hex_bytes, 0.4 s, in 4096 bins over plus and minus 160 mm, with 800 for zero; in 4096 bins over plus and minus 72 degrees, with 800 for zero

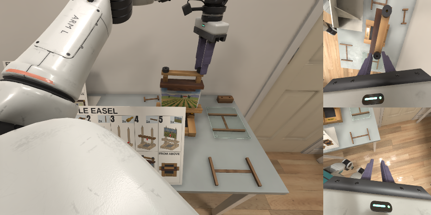R 364 233 -58, 13 94 32, 92 0 -39, 28. L 157 248 494, 0 100 0, -27 0 96, 36. Base. Head 46 43. Camera 557, 0 68 73, 100 0 0

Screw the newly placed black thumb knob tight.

800800800800800800C8E8008008007FE8007F3FFF800800800800800
